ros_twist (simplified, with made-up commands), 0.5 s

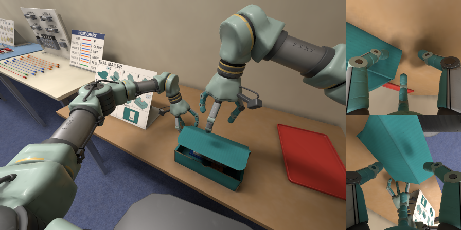R 461 22 1052, -2 5 -100, -35 93 5, 89, tips 0 -53 147, 45 26 147, -46 26 147. L 592 134 853, -7 -43 -90, 62 69 -38, 65, tips 0 41 147, 35 -20 146, -35 -20 146. Base. Head 20 40. Camera 107 30 1348, 71 26 -65, 35 -94 0

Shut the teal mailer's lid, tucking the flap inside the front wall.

right_twist: {linear: {x: 0.001, y: 0.023, z: 0.001}, angular: {x: -0.03, y: 0.00, z: -0.02}}
right_gripper: {position: 0.090}
right_thumb: {thumb_x: 0.000, thumb_y: 0.000, thumb_z: 0.000}
right_index: {index_x: 0.000, index_y: 0.000, index_z: 0.000}
right_middle: {middle_x: 0.000, middle_y: 0.000, middle_z: 0.000}
left_twist: {linear: {x: 0.000, y: -0.001, z: 0.000}, angular: {x: 0.00, y: 0.00, z: 0.00}}
left_gripper: {position: 0.065}
left_thumb: {thumb_x: 0.000, thumb_y: 0.000, thumb_z: 0.000}
left_index: {index_x: 0.000, index_y: 0.000, index_z: 0.000}
left_middle: {middle_x: 0.000, middle_y: 0.000, middle_z: 0.000}
cmd_vel: {linear: {x: 0.000, y: 0.000}, angular: {z: 0.000}}
head: {pan: 0.00, tilt: 0.00}
